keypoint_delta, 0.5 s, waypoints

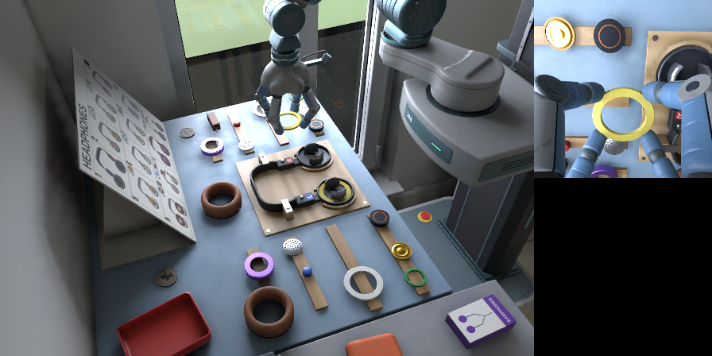R 10 698 915, 0 100 1, -44 1 -90, 64, tips 0 -41 157, 42 0 157, 0 42 157, -41 0 157. Camera 768, -4 70 71, 100 5 0

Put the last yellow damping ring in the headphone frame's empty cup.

R557515431494500485505499513t500507498i489500497m500489497r511500497
